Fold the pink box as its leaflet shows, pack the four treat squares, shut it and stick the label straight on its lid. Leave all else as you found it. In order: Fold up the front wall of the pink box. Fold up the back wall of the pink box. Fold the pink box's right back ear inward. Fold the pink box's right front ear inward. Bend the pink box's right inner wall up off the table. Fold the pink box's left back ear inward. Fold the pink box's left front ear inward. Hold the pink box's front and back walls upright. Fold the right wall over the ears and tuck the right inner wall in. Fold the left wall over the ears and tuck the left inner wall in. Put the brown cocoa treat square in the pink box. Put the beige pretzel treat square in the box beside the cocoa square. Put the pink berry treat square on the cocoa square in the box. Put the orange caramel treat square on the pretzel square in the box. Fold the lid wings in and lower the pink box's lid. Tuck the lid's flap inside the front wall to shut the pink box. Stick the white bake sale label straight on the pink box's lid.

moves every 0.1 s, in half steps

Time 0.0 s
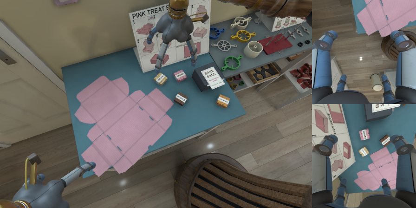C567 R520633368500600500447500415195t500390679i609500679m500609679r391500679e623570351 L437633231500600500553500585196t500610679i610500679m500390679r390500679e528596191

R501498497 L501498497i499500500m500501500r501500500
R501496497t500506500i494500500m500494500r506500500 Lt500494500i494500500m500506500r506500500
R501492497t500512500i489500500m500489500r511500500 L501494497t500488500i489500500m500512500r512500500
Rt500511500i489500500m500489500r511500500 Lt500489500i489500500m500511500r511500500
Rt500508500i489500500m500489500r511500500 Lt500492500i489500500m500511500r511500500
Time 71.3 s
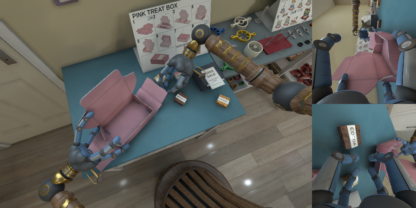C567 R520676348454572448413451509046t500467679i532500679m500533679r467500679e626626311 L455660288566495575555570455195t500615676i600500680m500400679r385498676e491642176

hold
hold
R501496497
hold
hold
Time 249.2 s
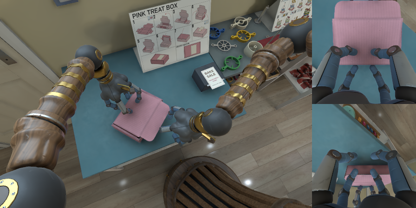C567 R522673297468593519408474472064t500459679i541500679m501542679r459500679e622595352 L472669323533593482522473406064t500542679i541500679m500459679r458500679e455565239

R483498507 L499500498497500497500
R488496507 L498498501495500491500i500499501
R491494505m498501500 L497498499493502488500
R490494506 L499498498493502488500r501501499
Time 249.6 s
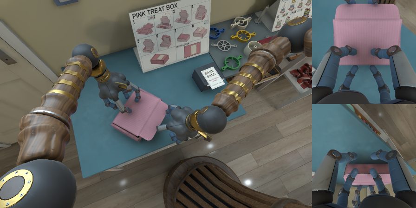C567 R520672298468593519408474472061t500459679i541500679m502540678r460499679e620595352 L471669324538590478520469407065t500542679i542500679m499457679r458499679e458567242

R488494507r499502500 L501498497493500488500i499500500
R486494508m497503501r498503500 L501498497492500490500
R484494508m496503502 L503498497492500490500m502503499r502502499
R480496510m495504502r497503501 L505498496493500488500r503503499
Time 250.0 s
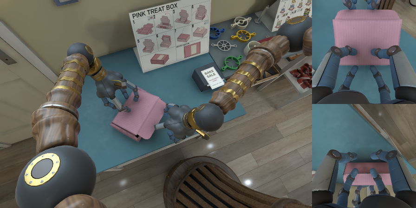C567 R517671299468593519408474472060t500459679i541500679m503539678r461498678e619594352 L470668324545585474518463409066t500542679i541500679m498457679r456498679e465570248

R478496511r496504501 L505498496493502488500
R477494513m494505502 L505498496494502490500m504505499r504504499
R477494513m494506502 L509498495495500493500r505504499
R477496513m494506501r495504502
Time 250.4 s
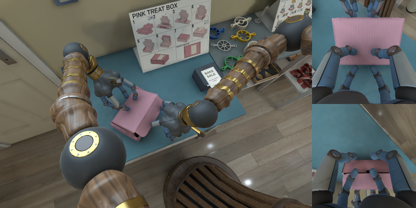C567 R513670302468593519408474472061t500459679i541500679m501539679r460499678e616594353 L469668325552581471515458410065t500542679i542501679m499458679r456499679e476573257

R475496514 Li500499500m504505500r506504499
R473496515
R473496513m496505501r496503501 Li499498500m503504499r505503499
R475496514m497505501e484492502
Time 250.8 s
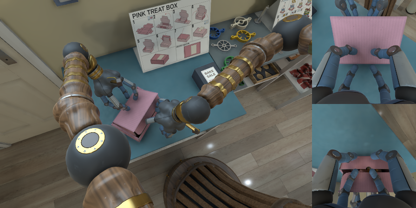C567 R508670305468593519408474472062t500459679i541500679m499541679r458501679e613593353 L470667325552580471515458410063t500541679i543502679m501460680r459501679e477573257

R481496512e486492503 Li498497500
R488498507m498505501e492496501 Lm502502499r503502499
Rr497501500e496498501 Li497497500
Li497496500
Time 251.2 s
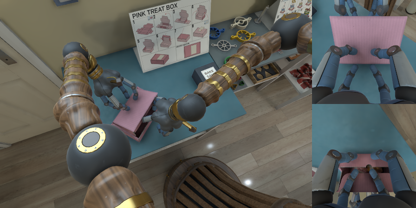C567 R505670306468593519408474472063t500459679i541500679m499542679r458502679e612592353 L470667325552580471514458410062t500541679i543501679m501460679r460501679e477573258

Rm499504501r498500500 Lm501501499r502501499
R498498501 L507506491501502504500
R500500500 L507506491504502509500
R499502498r498500501 L508508488505500513500i496496500
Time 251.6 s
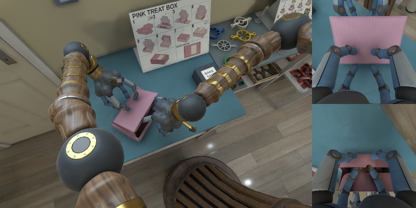C567 R506670306468593519408474472063t500459679i541500679m500542679r458501679e612592353 L470667325550582471515459410062t500541679i542501679m501460678r460501678e472572254

R499502498 L508508488508500514500i496495500m501500500e447482458
R500500500 L510510487508500516500r501500500
R504498499 L511512489507500517500t500500501
R507498495m498504500r498501500 L509516490507500517500m499500500r500500499
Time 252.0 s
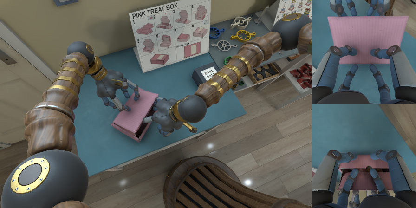C567 R506671306468593519408474471063t500459679i541500679m500542679r458500679e613593353 L470667324542588476518466408061t500540678i542499678m501459679r460501678e461567245

R510496494 L510518492509500518500r499500500
R515494490 L511518489510498520500t500502501
R526488484m499502500r500500499 L511520489510498520500m500499501
R532482488501498502500t500505500i496500500m500500499r501499500 L510520492510500520500i497498501
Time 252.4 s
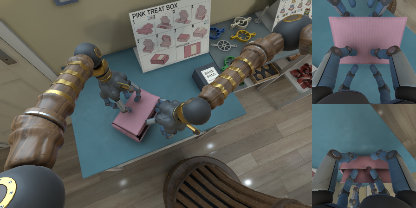C567 R510670304467593519408473471066t500459679i541500679m499544679r457501679e615593353 L471668323531593482522474406062t500541679i540498678m500459679r460500678e454563239

R531484509498486505500t500510500i490500500m501499500r501499500 L508514493512500519500i498499501m500499500r499500501e482480488
R531486531497476508500t500505498i493500498m501492498r508499498 L506504493512500521500i499499501e482472488
R531486542495470508500t500502500i499500500m501499500r502500500 L506504493511500522500
R530486544495468508500t500504500i496500500m501495500r506500500 L506508493509500518500
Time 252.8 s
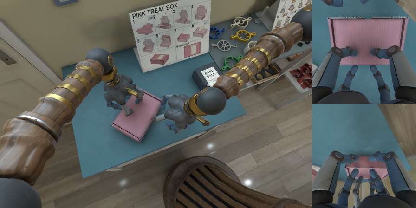C567 R516667308460591512415468458054t500466678i534500678m500540678r461500678e629585358 L472670323518598490524486404064t500541679i538499678m500458679r458500679e450558235

R530486544495468508500t500503501i497500501m500492501r509500501 L502510495504500511500i502499501m500501500
R527484543495470508500t500504500i495500500m500489500r505500500e563422525 L499508496i503500501r501500499
R527484543495470510500m500495500r506500500e551416521 L497500497
R527484543495468510500t500505498i493500497m500493497r508500497e548410520 L495486498501498504500i504500502r501500499
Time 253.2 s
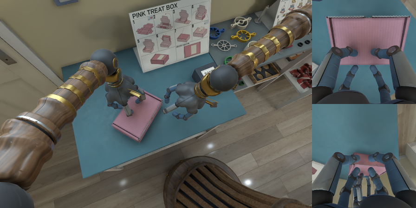C567 R522664318453588499429461441042t500470679i530500679m500532679r468500679e644569363 L472669323514599492525489404064t500541679i539499678m500458679r459500679e449556234

R529484542495468508500t500500499i499500500m500498500r503500500e533406517 L492458501
R526484539497470508500t500499500e514400518 L490436506502500506500i502501500
R520488531497478508500t500498501e495412515 L486432514507502512500i500501499
R514492518498486505500e489436511 L486442518509500518500
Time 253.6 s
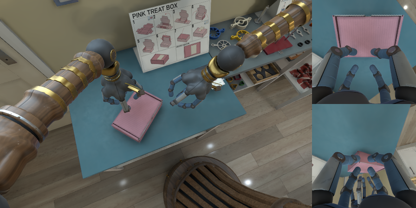C567 R528661326449585486446455429040t500471678i529500679m500530679r471500679e649550366 L470659325508600495526493404063t500542679i542500679m500459679r459500678e447548233

R507496508i501500500 L489460515508500516500
R501498502500498500500 L494476511506500510500
hold
hold
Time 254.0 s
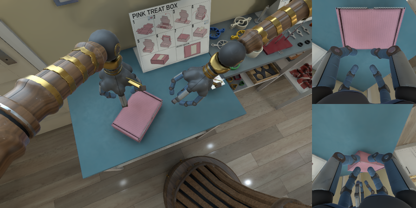C567 R528661327448584484448454428040t500470679i529500679m500530679r471500679e649546366 L468653328500600500526500404063t500542679i541500679m500459679r459500678e447542234

hold
R500498496
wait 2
R500500496 L499498496
hold
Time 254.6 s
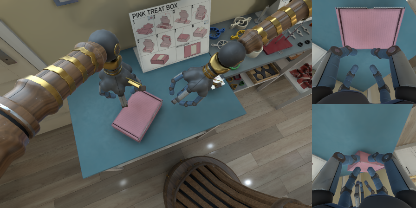C567 R528661327448584484448455428040t500470679i530500679m500530679r471500679e649546366 L468653328500600499526499403063t500542679i541500679m500459679r459500678e447542234

R500498496
L500498496
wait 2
R499498496 L499498496
R496498495 L495498493 B499500498
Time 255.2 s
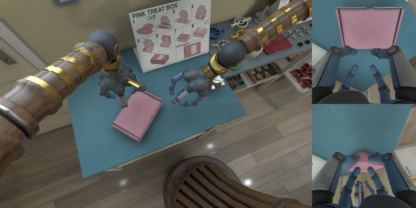C567 R528660327448584484448455428040t500470679i530500679m500530679r471500679e648546366 L467653328500600500526499403063t500542679i541500679m500459679r459500678e447542234

R491500493500498500500 L490498491500498500500 B499500496
R488500492 L489498487 B499500494
R484498493500496500500 L483498485500496500500 B498500492
R480498493500496500500 L481500484500496500500e495500493 B497500490
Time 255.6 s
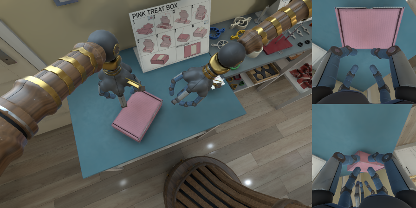C567 R528661327448584484448454428040t500470679i530500679m500530679r471500679e648545366 L467653328500600499526499404063t500542679i541500679m500459679r459500678e446542234

R477498490500496500500 L478498481500496500500e494496490 B497500489
R473498487500494500500 L474496478501496502500 B497500488
R470498488502494499500 L469498476501494502500 B496500486
R465498488502494499500 L466502473500492500500 B496500484
